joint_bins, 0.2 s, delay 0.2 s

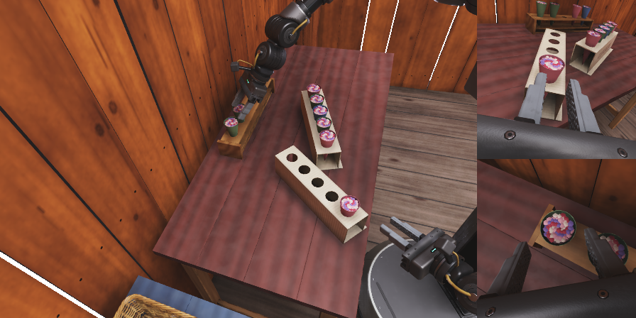R joints 73 70 -104 86 -23 -10 -83, 584 -547 178, 59 5 -80, 8 -100 0, 63. L joints 47 32 -126 114 40 -9 -145, 333 -16 170, 33 -92 -21, -94 -33 -2, 24. Torso joints 877. Base. Camera 684 295 899, -5 -66 -75, -97 22 -12

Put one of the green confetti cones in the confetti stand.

126 125 128 123 130 129 128 147 128 128 128 128 128 128 128 57 128 128 128 128
